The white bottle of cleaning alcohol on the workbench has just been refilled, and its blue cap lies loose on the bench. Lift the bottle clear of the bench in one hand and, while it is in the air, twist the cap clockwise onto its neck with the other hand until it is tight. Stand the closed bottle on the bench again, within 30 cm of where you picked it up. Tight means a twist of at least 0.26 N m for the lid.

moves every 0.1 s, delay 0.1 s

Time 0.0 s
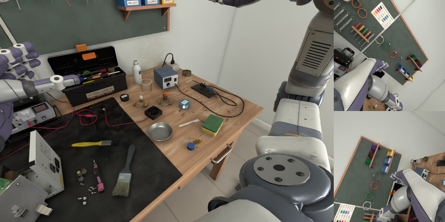C540 R518491348407484533529523593096t515488623i521606624m504606625r487607622l472604602e591562335 L447526312554495584582525448096t515512623i521394624m504394625r487393622l472396602e389597240

hold
Lm500502500
Li498500500m500519499r500511501l500502501
Li496500500m500544485r500542494l502524507
Li495500500m502555462r502563467l506554496
Lm502541456r503550448l507561468
Li498500500m502517469r502523457l505538455
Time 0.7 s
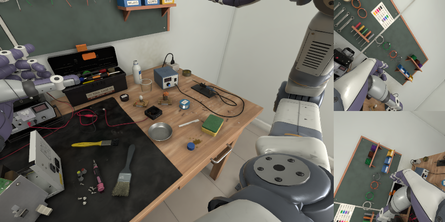C540 R518491348407484533529523593096t515488623i521606624m504606625r487607622l472604602e591562335 L447526312554495584582525448076t515512623i517395624m505448599r488450602l476438605e389597240

Ll501511465
Lm500501494l500500486
Lm500500496r500500498l500498495
R500497500e500497500 L500497500r500500498l500499497
R500491500e500491500 L500491500r500500498e500491500
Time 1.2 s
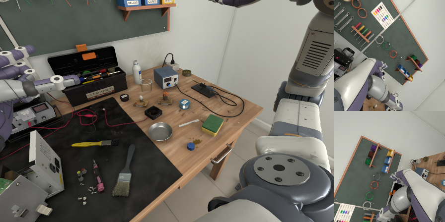C540 R518491348407484533529523593096t515488623i521606624m504606625r487607622l472604602e591562335 L447526312554495584582525448072t515512623i515395624m506456575r490461570l478461562e389597240

R500482500e501482499 L500482500r500500498l501500499e500482501
R500475500e505474497 L500475500l501500499e500476502
R500472500e506470496 L500472500r500500498e500473503
R500474499e503473497 L500474500r500499499e500475502
R500479500e498479502 L500479500r500499499e500478499
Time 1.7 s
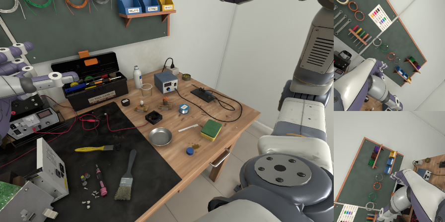C540 R518490348407484533529523593096t515488623i521606624m504606625r487607622l472604602e593562334 L447525312554495584582525448072t515512623i515395624m506456575r490461567l479461560e389597241

R500486500e492488506 L500486500e500484495
Le500493496
L500499500
hold
hold
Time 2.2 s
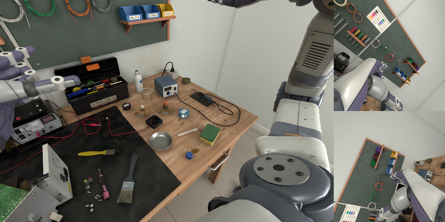C540 R518491348407484533529523593096t515488623i521606624m504606625r487607622l472604602e591563335 L448526312554495584582525448072t515512623i515395624m506456575r490460566l479461560e389597240

hold
hold
B500496503
B500489508
B500479515
B500469522
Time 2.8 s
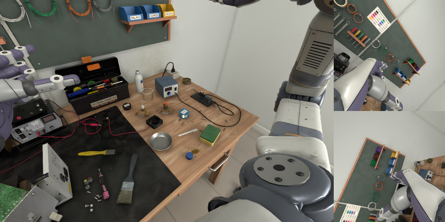C540 R518491348407484533529522593096t515488623i521606624m504606625r487607622l472604602e592562335 L448526312554494584582525449072t515512623i515394624m506456575r490460566l479461560e390596240

B499460528
B498453534
B496447539
B494441542
B493437545
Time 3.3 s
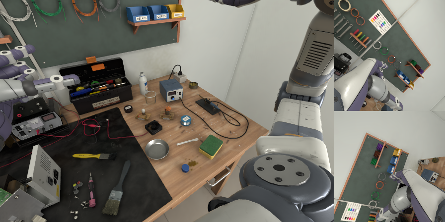C540 R518491348407484533529523593096t515488623i521606624m504606625r487607622l472604602e592562335 L448526312554495584582525448072t515512623i515394624m506456575r490460566l479461560e389596240

B490434547
B486433548
B484435547
B483437547
B482440545
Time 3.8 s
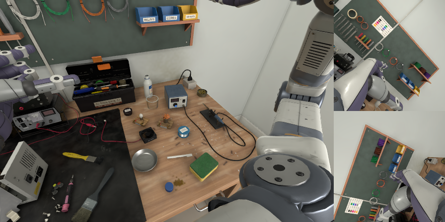C540 R518491348407484533529523593096t515488623i521606624m504606625r487607622l472604602e591562335 L447526312554495584582525448072t515512623i515394624m506456575r490460566l479461560e389596240

B481445541
B481452537
B482459533
B485467527
B488475520
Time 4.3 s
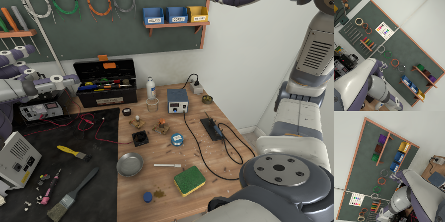C540 R518491348407484533529523593096t515488623i521606624m504606625r487607622l472604602e591562335 L447526312554495584582525448072t515512623i515394624m506456575r490460566l479461560e389596240

B491483514
B496492507
hold
hold
hold
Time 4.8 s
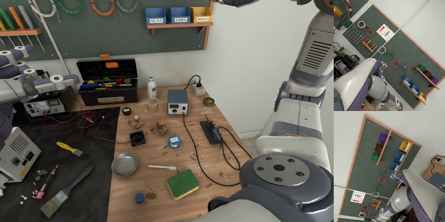C540 R518491348407484533529523593096t515488623i521606624m504606625r487607622l472604602e591562335 L447526312554495584582525449072t515512623i515394624m506456575r490460566l479461560e389596240

hold
hold
hold
hold
hold
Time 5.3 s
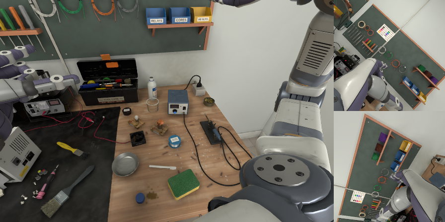C540 R518491348407484533529523593096t515488623i521606624m504606625r487607622l472604602e592562335 L447526312554495584582525448072t515512623i515394624m506456575r490460566l479461560e389596240

hold
Rt500501500i500499500m500499500r500499500l500499500 Lt500499500i500501500
R499502501t500505501i500495501m500495500r500495500l500497502 L500502499500501501500t500488501i500511501
R498504503500501499500i500493501 L500504499501503503500t500488501i500512501
R497507505499502499500t500505501m500495500r500495500 L501508498502505505500t500485501i500515501
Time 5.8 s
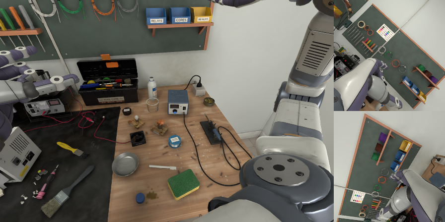C540 R518492348407484534530523593094t515492624i521601625m504602625r488602622l472602603e591563335 L448527311556495583581526447057t515503624i516404625m506456575r490460566l479461560e388597238

R495509506499503498500t500505501m500499500r500497500l500497502 L502511497503507507500t500487500i500514500
R494513508498504498500t500512502i500496501m500498500 L503514495503510510500t500487500i500512500
R493516510498504497500t500503501i500498500m500499500r500499500 L503517495504512512500t500488500i500511500m500500499r500500499l500500499
R491520513498505496500t500498499i500501500m500498500r500499500 L502519494505513514500t500496500i500502500l500501500
R489523515498506496500 L503521494505514514500t500489499i500511499m500500499l500500499
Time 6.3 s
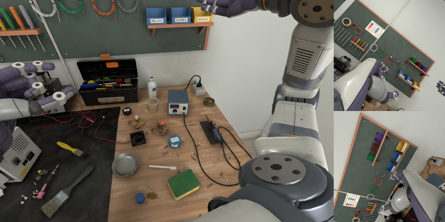C540 R515498352409488539535524590083t515500626i521596626m504600625r488599622l472599605e591564335 L449533309568500574567541438032t515486624i516421625m506456574r490460566l479461559e384599226

R488525516497507496500 L504521494504514514500t500501500i500498500m500500501l500500501
R488527517497508495500 L504520494504514514500m500500501
R488528518497508495500 L504519494505514515500r500500501
R488528519497508495500 L504519494505514515500
R487528519497508495500 L504519494505514514500t500501500
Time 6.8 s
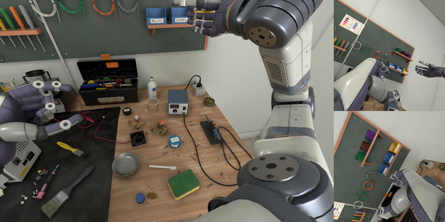C540 R510511361414497550548524584088t515496624i521598626m504599625r488599622l472599605e591567335 L452544306581514556538560429033t515486624i515420625m506456575r490460566l478461560e375593208

R487528519497508494500 L504520494505514514500
R487528518497507495500 L505520494505514514500
R488528518497507495500 L505519494504514514500
R487529519496508495500 L505519495504514514500
R487529519496508495500 L505519495504514515500e494461504
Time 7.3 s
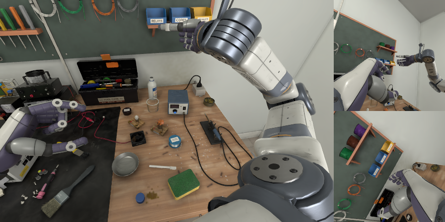C540 R503527372422509562562524575088t515496624i521598626m504599625r488599622l472599605e587568338 L455556302587532536502572430033t515486624i516420625m506456575r490460566l478461560e367568202

R486528519497508495500 L505520495504514515500e497469508
R487528519497508495500 L505520495504514515500e499471512
R487528519497508495500 L506520496505514515500
R487529519497508495500 L507520497505514515500
R486528519497508494500 L507521499504514515500
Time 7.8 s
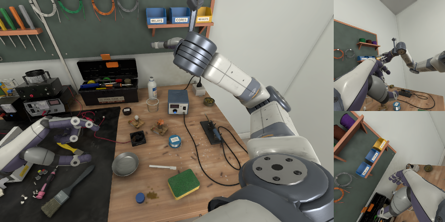C540 R497540381432518571573522565088t515496624i521598626m504599625r488599622l472599605e578573342 L457565299584550521471574439033t515486624i516420625m506456575r490460566l478461560e366557206

R486528519497508494500e480510507 L507521499504514514500
R486528519497508495500 L507520500504514514500
R487529519497507495500 L507520500505514514500
R487529519496507495500 L507520501505514515500
R487529519497508495500 L508521501505514515500
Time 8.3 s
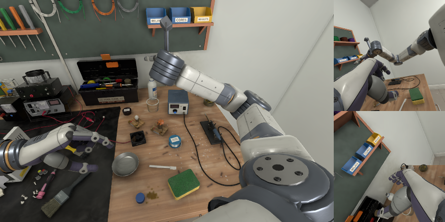C540 R491556392445529578583517553088t515496624i521598626m504599625r488599622l472599605e566580345 L460578298571570505438566457033t515486624i516420625m506456575r490460566l478461560e369547219

R486528518497508495500 L508521501505514515500
R486528518497508495500e479508503 L508521501504514514500
R487528519497508495500e479506503 L508520500504514514500
R487528519497507495500 L508520500505514514500
R487528519497507495500 L508521500505513515500
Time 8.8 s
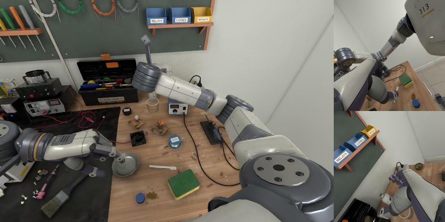C540 R485570401458536583590512541088t515496624i521598626m504599625r488599622l472599605e557584347 L463588298554584497417552478033t515486624i516420625m506456575r490460566l478461560e374542230

R486528519497508495500 L508521500505513515500
R487528519497508495500 L508521500505514515500
R488528519497508495500e472515496 L508521500505514514500
R489528518497508495500e470521492 L509523499504513514500
R490528517497508495500e468523490 L509524498504513514500
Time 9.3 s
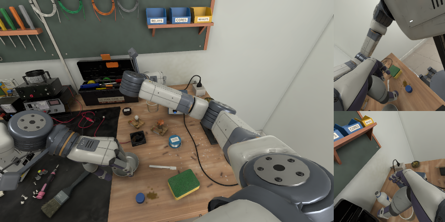C540 R479584411472544586596506528088t515496624i521598626m504599625r488599622l472599605e544589347 L466599298530595495405530503033t515486624i516420625m506456575r490460566l478461560e381535242

R492525515497507495500e471519490 L510526496504512513500
R494523514497507496500e474515490 L511528495504511511500
R495521512498506496500e476512491 L513530493504510510500
R496518511498505496500e478511491 L513531492503509509500
R497514508498504497500e482508493 L511527493503508508500
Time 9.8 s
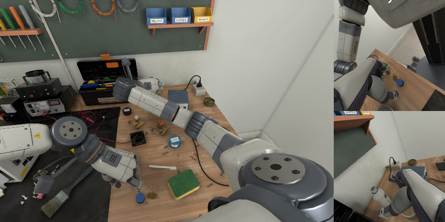C540 R476597418487550586599499516088t515496624i521598626m504599625r488599622l472599605e528599341 L471615295508600498403508525033t515486624i516420625m506456575r490460566l478461560e393532255

R498511506499504498500e486505494 L509523494502506507500
R499508504 L506516496502504505500
R500505503500502499500 L504510497501502503500
R500503502 L502505498
L501502499
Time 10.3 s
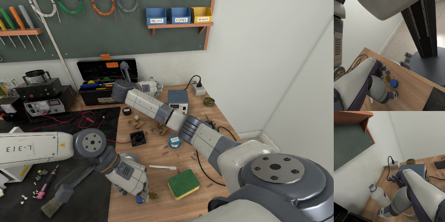C540 R476601421492551585599496511088t515496624i521598626m504599625r488599622l472599605e524600340 L474622293500600500405500531033t515486624i516420625m506456575r490460566l478461560e398532260

hold
hold
R502501503 L502500502
R504503507499500500500 L504501504
R506507513 L506504505500501500500
R505511519 L506506505
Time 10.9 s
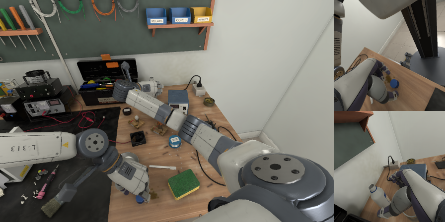C540 R477602423492552585599496511088t515496624i521598626m504599625r488599622l472599605e524600340 L475623294500600500405500531033t515486624i516420625m506456575r490460566l478461560e400532261

R503516524 L504509505
R500519526 L503511504
R498519525 L502512502
R498517522t500506500i500495500m500495500r500495500l501497501 L501511501t500496500i500504500
R498514517i500490500l501492503 L500509500t500489499i500510499m500500499r500500499l500500499
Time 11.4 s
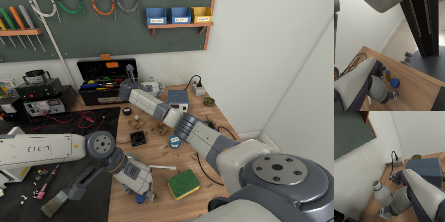C540 R478610434492552585599496511088t515496624i521598626m504599625r488599622l472599605e520598340 L477628296500600500405500532033t515486624i516420625m506456575r490460566l478461560e402535264

R499511514t500506500i500496500m500495500r500495500 L500508500t500496500i500504500
R499507509t500504500i500497500m500495500r500495500l500496502 L500506500t501487498i501512498m500500498
R499504506t500502500i500501500m500499500 L500504500t500503500i500497500m500500501
Rt500510501i500495500m500499500r500497500 Li499496501m500500501r500500501l501500500
R500501501t500501500i500498500m500498500
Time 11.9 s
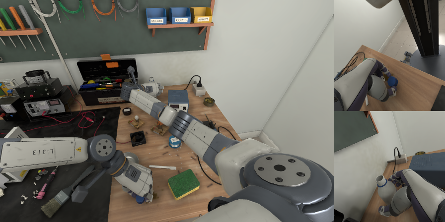C540 R477614440492552585599497511073t515504624i521591626m504592625r488590622l472592608e515596340 L477631296500600500405500532020t516477624i516428625m506456574r490460566l478461559e402538265

Rt500508500i500497500m500497500
Rt500496500i500501500
Rt500497500
Rt500504500i500496500m500495500r500495500l500495501 Lt500495500i500506499
Rt500503500i500497500
Rt500504500i500497500m500495500r500495500l500495500 Li500506500
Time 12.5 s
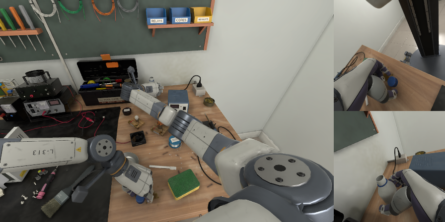C540 R477614440492552585599497511066t515507625i521588626m504588625r488589622l473590609e515596340 L477631296500600500405500532026t515481624i515425626m506456574r490460566l479461559e402538265

Rt500503500i500496500m500495500r500495500l500496500 Lt500497500i500504500
Rm500495500r500495500l500496500 Lt500497500i500504500
Rt500503500i500496500m500495500r500495500l500495500 Lt500497500i500505500
Rt500503500i500496500m500495500r500495500l500496500 Lt500497500
Rt500504500i500496500m500495500r500495500l500496500 Lt500497500i500505500
